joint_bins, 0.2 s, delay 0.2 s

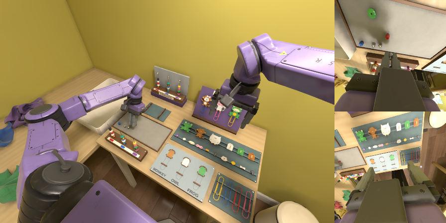R joints 134 1 57 77 114 93 -151, 488 39 286, 0 0 -100, 0 -100 0, 94. L joints 50 72 123 93 38 129 153, 422 441 56, -34 0 -94, 2 -100 0, 10. Torso joints 770. Base. Camera 118 43 653, 57 36 -74, 53 -85 0

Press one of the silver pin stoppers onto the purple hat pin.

128 128 128 128 128 128 128 255 136 137 131 155 132 144 138 1 128 128 128 128
